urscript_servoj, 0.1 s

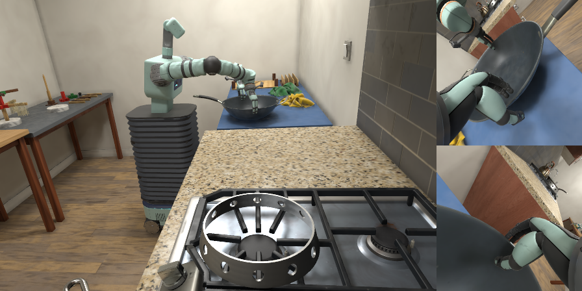R joints 104 39 -99 79 -141 118 -80, 587 -177 85, 1 0 -100, 19 -98 0, 40, tips 12 13 104, 17 65 105, 3 66 105. L joints 62 65 -51 111 104 -66 6, 489 144 84, 0 0 -100, -40 92 0, 40, tips 13 -13 104, 18 -65 105, 3 -65 105. Torso joints 197. Base. Camera 641 -1785 547, -16 91 -38, 99 14 -7
servoj([1.8140, 0.6797, -1.7354, 1.3733, -2.4579, 2.0645, -1.3978]) # right
rq_move(129) # right
set_thumb([0.012, 0.013, 0.104]) # right
set_index([0.017, 0.065, 0.105]) # right
set_middle([0.003, 0.066, 0.105]) # right
servoj([1.0793, 1.1296, -0.8866, 1.9422, 1.8171, -1.1480, 0.1074]) # left
rq_move(129) # left
set_thumb([0.013, -0.013, 0.104]) # left
set_index([0.018, -0.065, 0.105]) # left
set_middle([0.003, -0.065, 0.105]) # left
set_torso([0.197])
set_base([0.000, 0.000, 0.0000])

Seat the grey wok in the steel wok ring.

rq_move(139) # right
set_thumb([0.013, 0.016, 0.104]) # right
set_index([0.017, 0.062, 0.105]) # right
set_middle([0.004, 0.064, 0.105]) # right
servoj([1.0794, 1.1292, -0.8865, 1.9400, 1.8182, -1.1487, 0.1055]) # left
rq_move(140) # left
set_thumb([0.013, -0.016, 0.104]) # left
set_index([0.018, -0.062, 0.105]) # left
set_middle([0.003, -0.062, 0.105]) # left
set_base([0.000, 0.000, 0.0001])
